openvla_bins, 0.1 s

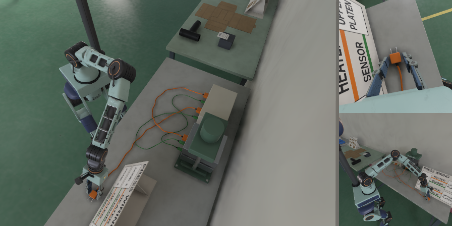R -369 388 966, -25 80 55, -89 -42 20, 48. Base. Camera 1071, 6 -54 -84

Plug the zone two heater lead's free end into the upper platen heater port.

128 128 128 128 128 128 14 128 128 128
